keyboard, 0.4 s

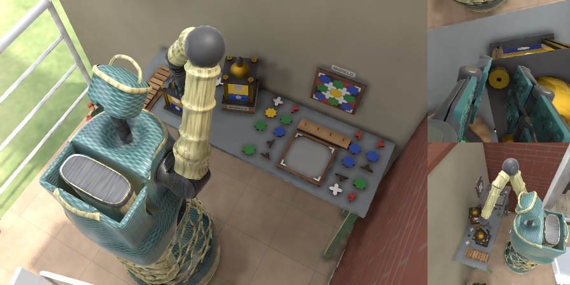R -228 1483 1103, 0 100 0, -53 0 85, 28. Base. Camera 1678, -5 87 49, 100 6 0

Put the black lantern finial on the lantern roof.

> d5 r70 w14 z12
